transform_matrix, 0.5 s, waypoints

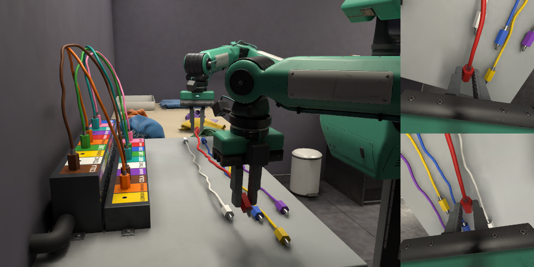R 545 -236 83, 1 6 -100, 98 -19 0, 19. L 554 337 82, 1 -6 -100, -99 -16 0, 19. Base. Camera 727 880 335, -16 -96 -23, -99 17 0
right matrix: 0.189 0.982 0.013 0.545 0.980 -0.189 0.058 -0.236 0.059 0.002 -0.998 0.083; gripper: 0.019
left matrix: 0.159 -0.987 0.014 0.554 -0.985 -0.160 -0.064 0.337 0.065 -0.004 -0.998 0.082; gripper: 0.019
base: 0.000 0.000 0.000

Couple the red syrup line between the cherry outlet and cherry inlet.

right matrix: 0.382 0.895 0.231 0.582 0.768 -0.447 0.459 -0.270 0.514 0.002 -0.858 0.102; gripper: 0.000
left matrix: 0.365 -0.903 0.228 0.588 -0.771 -0.431 -0.468 0.280 0.521 -0.005 -0.854 0.115; gripper: 0.000
